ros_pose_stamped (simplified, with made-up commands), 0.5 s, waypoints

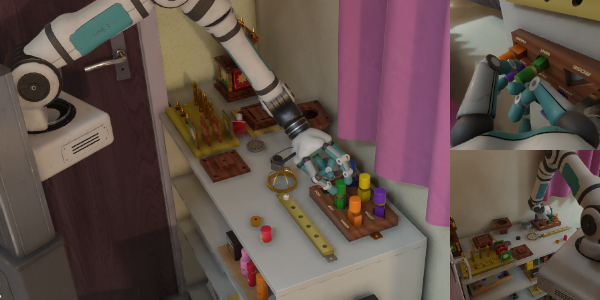R 516 -472 87, -2 -74 -67, 96 18 -23, 31, tips 0 -26 146, -22 7 87, -9 -14 111, -16 22 146, -39 -13 146. Base. Camera -593 -1286 1115, 57 61 -55, 69 -72 -8
pose: {position: {x: 0.5163, y: -0.4715, z: 0.0874}, orientation: {x: 0.547, y: 0.732, z: -0.333, w: 0.232}}
gripper: {position: 0.0307}
thumb: {thumb_x: 0.0000, thumb_y: -0.0265, thumb_z: 0.1464}
index: {index_x: -0.0215, index_y: 0.0073, index_z: 0.0872}
middle: {middle_x: -0.0094, middle_y: -0.0141, middle_z: 0.1114}
ring: {ring_x: -0.0156, ring_y: 0.0216, ring_z: 0.1465}
little: {little_x: -0.0387, little_y: -0.0130, little_z: 0.1465}
base: {forward: 0.0000, left: 0.0000, turn_left: 0.000}

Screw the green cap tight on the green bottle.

pose: {position: {x: 0.5127, y: -0.4743, z: 0.0874}, orientation: {x: 0.326, y: 0.853, z: -0.257, w: 0.316}}
gripper: {position: 0.0331}
thumb: {thumb_x: 0.0000, thumb_y: -0.0265, thumb_z: 0.1461}
index: {index_x: -0.0201, index_y: 0.0066, index_z: 0.0934}
middle: {middle_x: -0.0115, middle_y: -0.0164, middle_z: 0.1048}
ring: {ring_x: -0.0160, ring_y: 0.0223, ring_z: 0.1464}
little: {little_x: -0.0386, little_y: -0.0130, little_z: 0.1464}
